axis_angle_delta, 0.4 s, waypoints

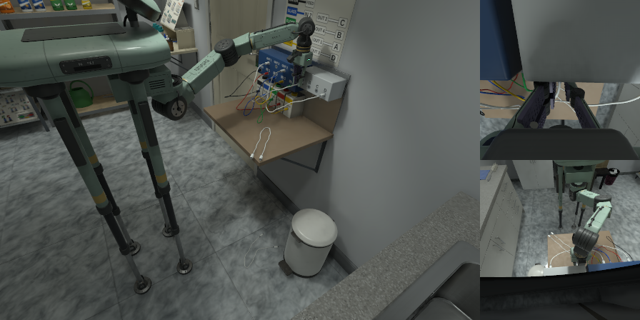R 851 -94 1037, 6 1 -100, 3 -100 -1, 13. Base. Camera -9 -960 1495, 41 66 -63, 86 -51 2

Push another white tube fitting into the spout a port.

position: -0.1 0.0 0.0; rotation: 0.03 -0.98 0.17 0.2; gripper: 2.8
base: 0.0 0.0 0.0
